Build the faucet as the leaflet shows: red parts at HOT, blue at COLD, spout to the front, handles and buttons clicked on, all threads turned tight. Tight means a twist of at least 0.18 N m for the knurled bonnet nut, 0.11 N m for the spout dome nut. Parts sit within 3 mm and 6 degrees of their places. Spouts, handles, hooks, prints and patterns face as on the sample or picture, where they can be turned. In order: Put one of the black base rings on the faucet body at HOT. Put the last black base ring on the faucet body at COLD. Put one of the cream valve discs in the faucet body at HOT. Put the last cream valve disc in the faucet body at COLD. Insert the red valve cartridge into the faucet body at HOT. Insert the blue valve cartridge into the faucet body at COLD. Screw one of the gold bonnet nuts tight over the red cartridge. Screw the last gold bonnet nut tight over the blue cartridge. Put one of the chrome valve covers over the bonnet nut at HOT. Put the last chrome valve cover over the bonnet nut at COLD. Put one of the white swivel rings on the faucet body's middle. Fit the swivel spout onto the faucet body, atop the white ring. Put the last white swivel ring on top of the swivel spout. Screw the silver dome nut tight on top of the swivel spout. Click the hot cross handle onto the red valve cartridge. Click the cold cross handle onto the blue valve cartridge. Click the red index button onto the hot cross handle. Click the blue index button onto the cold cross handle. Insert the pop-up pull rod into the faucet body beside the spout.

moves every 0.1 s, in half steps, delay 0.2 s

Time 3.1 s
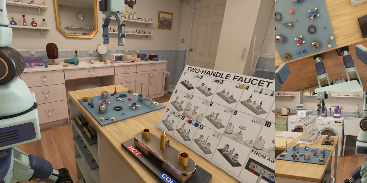C518 R468503431500600500557500418138e401428374

B502520504
B501516503
B501513503
B501510502
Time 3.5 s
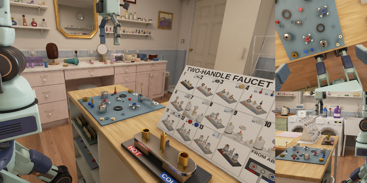C518 R462503440500600500558500419138e396428382

B501507501
B501504501
hold
hold
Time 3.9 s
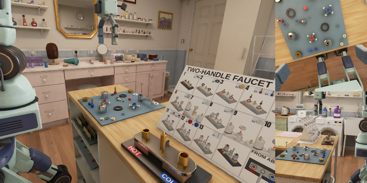C518 R460503444500600500558500419138e395428385

hold
R504514499500500500460
R509534499500498500460
R516562499500496500460
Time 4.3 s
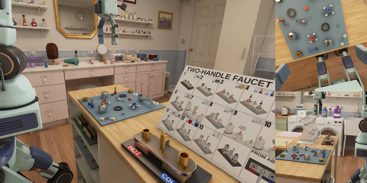C518 R460504444500600500558500419138e395428385

R522584497500494500460
R525596495500494500460
R527602496500494500460
R525602498501494497470
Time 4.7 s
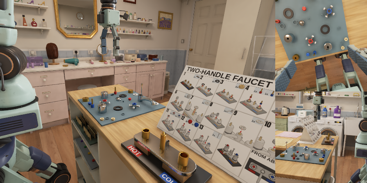C518 R464519443499600500561500421101e401429388

R525602498501494497500
R525598498502494499500
R525592498502494499500
R517582496
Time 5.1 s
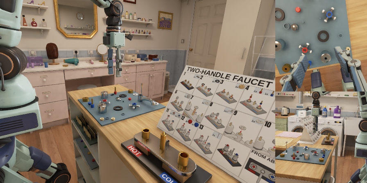C518 R469541443499600499565500424063e412432392

R509568499
R503564501
R500564500
R500564500
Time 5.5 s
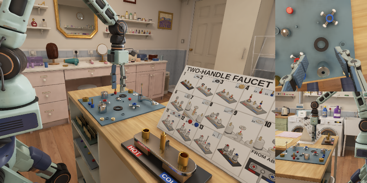C518 R473559442500600500566500425063e421436396

R500560500
R500550500
R500538500
R500522500
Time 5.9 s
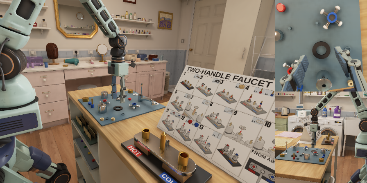C518 R473572442500600500566500425063e428440400

hold
hold
R499510498
R498520497
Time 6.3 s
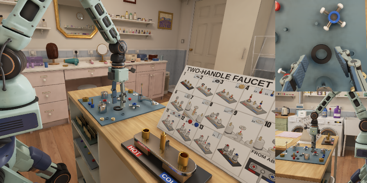C518 R473576442500600500566500425063e430441401

R499520498
R500514500
R500508500
hold
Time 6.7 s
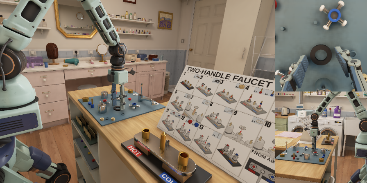C518 R472580442500600500566500425063e431443403

hold
R500500500500498500479
hold
hold
hold
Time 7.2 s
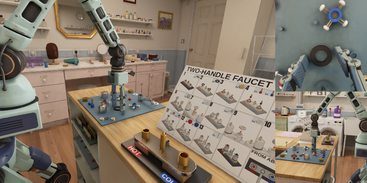C518 R472580442500600500567500426061e432443403

hold
hold
R500498500500500500492
R500494500
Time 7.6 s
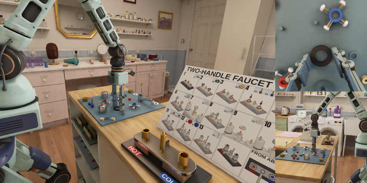C518 R472580442500600500567500426048e432443403

R500488500
R500480500
R502470496
R508462480
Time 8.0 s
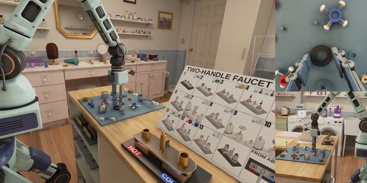C518 R472579442500600500567500426048e430442402

R518458459
R530460437
R537466419
R539474411
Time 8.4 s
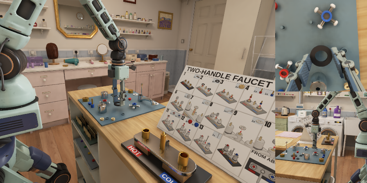C518 R475570436500600501567500426048e426438395

R539476408
R541478407
R542478409
R542480409
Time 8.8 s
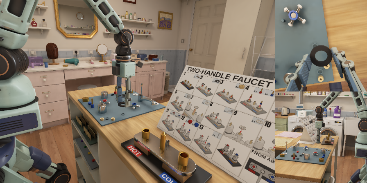C518 R484564416500600501567501426048e424436387

R541480407497500499500
R541482407
R540484410
R541488407
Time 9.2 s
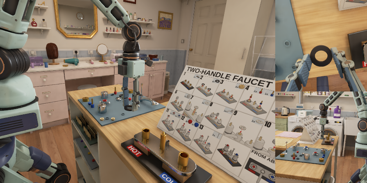C518 R493560396500600500567500426048e425436381

R541490407e521512464
R540496410
R536500418
R525510444
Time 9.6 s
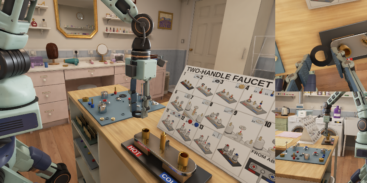C518 R503557376500600500567500426048e430439373

R513516472
R504512492
hold
hold
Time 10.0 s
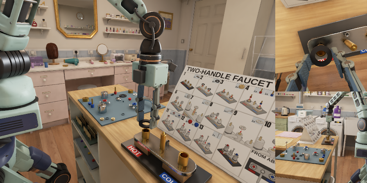C518 R508559366500600500567500426048e434441370

R500500500
hold
R501504502
R501508504
R501510504
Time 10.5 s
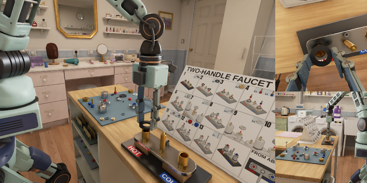C518 R508559366500600500567500426048e434441370

R498510501
R498510501
R500512500
R500512500
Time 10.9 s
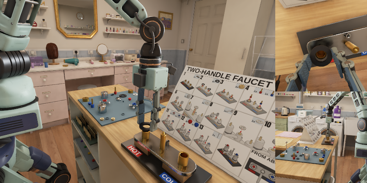C518 R507562366500600500567500426048e435442370

R500510500
R500510500
R500512500
R500512500
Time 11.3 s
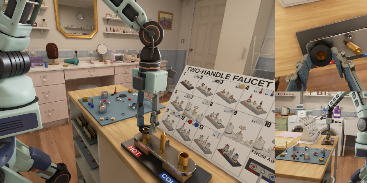C518 R507564366500600500567500426048e436443370

R500510500
R500510500
R500512500
R500512500
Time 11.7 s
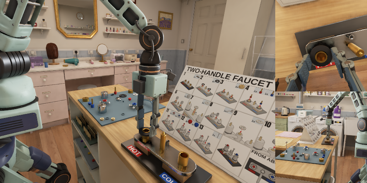C518 R507567366500600500567500426048e437443370

R500510500
R500510500
R500512500
R500510500
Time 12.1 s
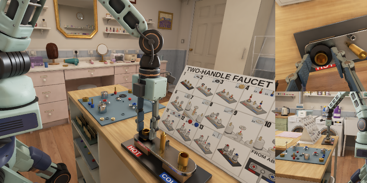C518 R508569366500600500567500426048e439444370

R500506500
R500504500
hold
R500500500
hold
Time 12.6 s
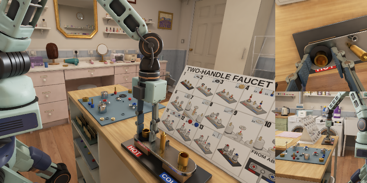C518 R508571366500600500567500426048e440445369

hold
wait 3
R500500500500500500511
hold
hold
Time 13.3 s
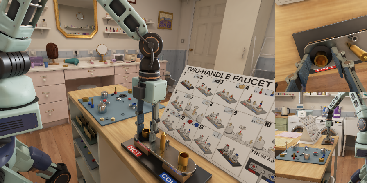C518 R508571366500600500567500426051e439445370

hold
hold
R500494500
R500486500
R500474500
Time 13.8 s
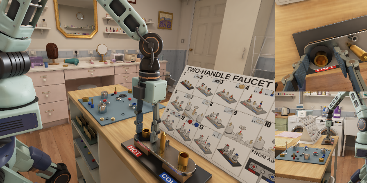C518 R508570366500600500567500426059e439445370

R499462503
R494458523
R487460552500500500504
R480470581500504500500
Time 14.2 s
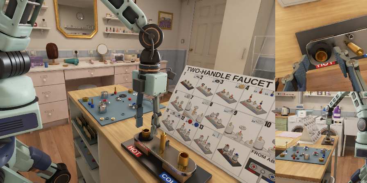C518 R507563368500600500567500426059e435442371

R474484597500508500500
R472494606501510502500
R474498604501508502500
R472500606501506502500
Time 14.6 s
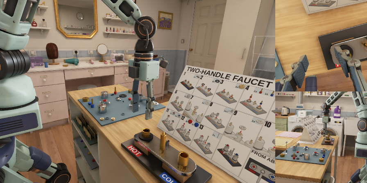C518 R502558388500600500563500422063e430438379

R472498606500506500500
R474498607500508500500
R472500606500508500500
R472500606503506501500
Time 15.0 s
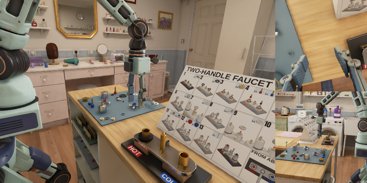C518 R495558411500600499559499419063e428437387

R472498606503508501500
R472500606503508501500
R472502606500506500500
R474504604500504500500
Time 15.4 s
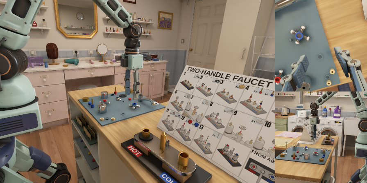C518 R489558434500600500554500416063e428439395

R474506604503506501500
R473508603503506501500
R473510603500506500500
R472514606500506500500
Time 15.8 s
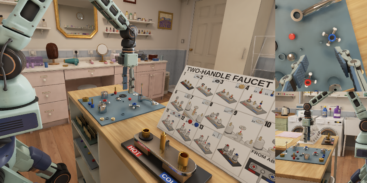C518 R483559457500600500550500414063e429442406

R472516606502506499500
R473516603502506499500
R476518596503506501500
R481520576503506501500
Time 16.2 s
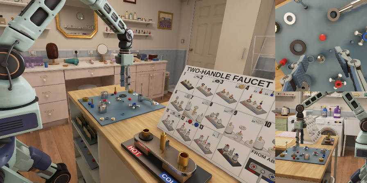C518 R477562480500600499546499411063e431449419

R489518544
R495510521
hold
hold
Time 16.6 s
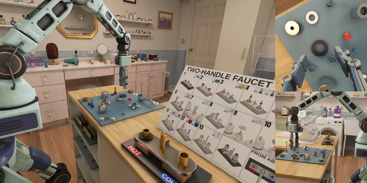C518 R473566492500600500544500410063e432455426

hold
R500500500
R500506500
R500522500
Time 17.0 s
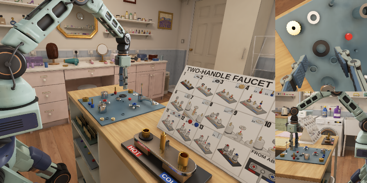C518 R474566492500600500544500410063e432455426

R500542500
R500558500e518522512
R498558501e518524512
R499542498
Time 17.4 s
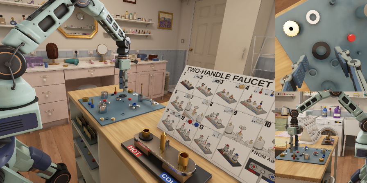C518 R473574492500600500544500410063e434458428

R497524499
R500508500
hold
hold
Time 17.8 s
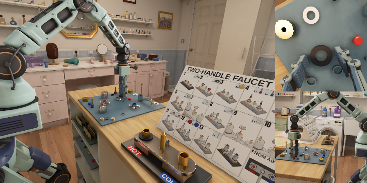C518 R473581492500600500544500410063e436461430

R500500500
R500500500500500500480
hold
hold
hold
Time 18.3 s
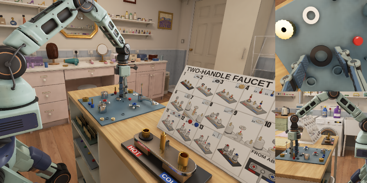C518 R473581492500600500544500410056e436460430

hold
R500496500
R500490500500500500495
R500482500
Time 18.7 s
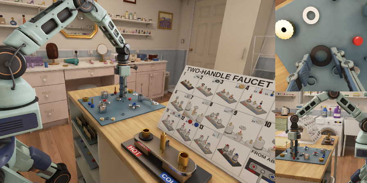C518 R473580492500600500544500410046e436460430

R500474500
R508466483
R515458458
R525462430500498500500
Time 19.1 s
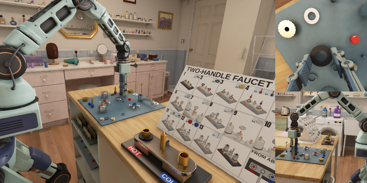C518 R474575490500600500544500410046e434457427

R534472407498496501500
R537480398498494501500
R537484398498494501500
R538486399498494501500
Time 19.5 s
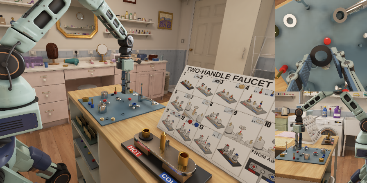C518 R481568472500600500546500411046e434449415

R540488395498494501500
R539488397500496500500
R538488395499496498500
R537486398497496499500
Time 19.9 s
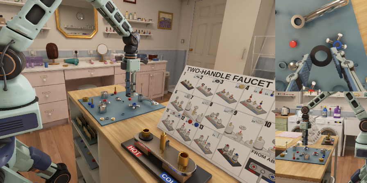C518 R490565449500600501550501413046e434444403

R539486397498496501500
R539488397500494500500
R539488397499494498500
R538486399497496499500
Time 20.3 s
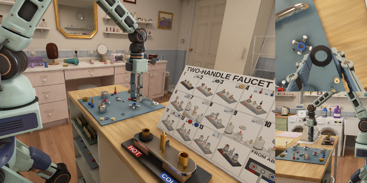C518 R498562426500600501553501415046e434442393

R540486398498496501500
R539486397500496500500
R538488395499496498500e510504454
R537486398497494499500
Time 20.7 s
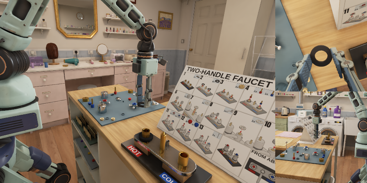C518 R507559404500600501556501417046e435442384

R537486398498494501500
R539488397500496500500
R539488397499494498500
R539488397499494498500
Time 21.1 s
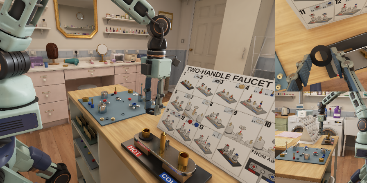C518 R515556381499600500559501420046e439444375

R537490398500496500500
R539492397500496500500
R538494395497496499500
R536510400497496499500
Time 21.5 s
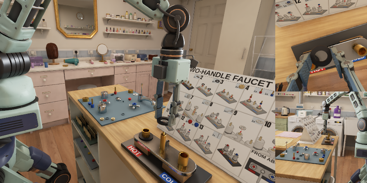C518 R524554359499600501563501422046e444449366

R534528412499496498500
R526538434
R513536465499498498500
R504524488
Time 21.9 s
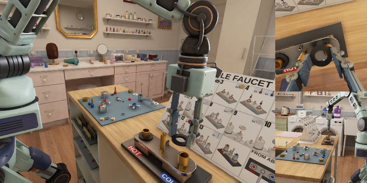C518 R531559339499600501565501424046e451458357

hold
R500502500
hold
hold
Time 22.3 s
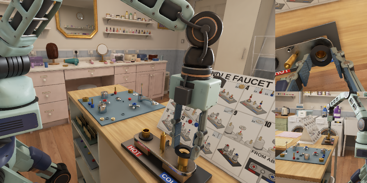C518 R532562338500600500565500424046e452459356

R501502502
R501506502
R501510502
R498512501
R498512501
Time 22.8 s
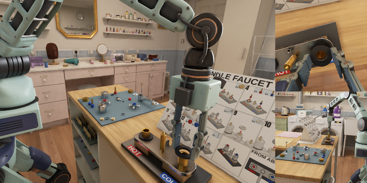C518 R532563338500600500565500424046e453460356

R500512500
R500510500
R500510500
R500510500
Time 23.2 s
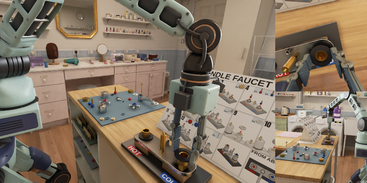C518 R532566338500600500565500424046e453461356

R500512500
R500512500
R500510500
R500510500
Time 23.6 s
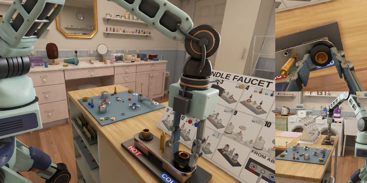C518 R532568338500600500565500424046e454461356

R500512500
R500510500
R500508500
hold
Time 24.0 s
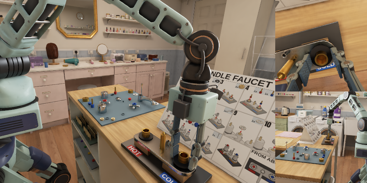C518 R532571338500600500565500424046e455462356

hold
R502502499500500500513
hold
hold
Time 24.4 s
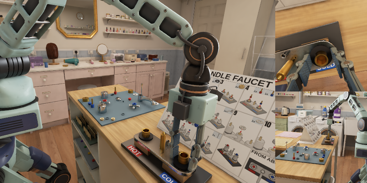C518 R532571338500600500565500424047e455463356

hold
R501498502
R501490502
R500478500
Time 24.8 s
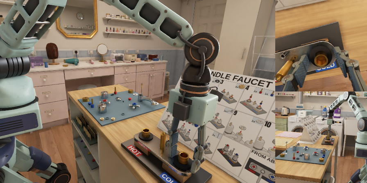C518 R532571338500600500565500424059e455463356

R500464500
R495452503
R487440513
R476440528500504500472
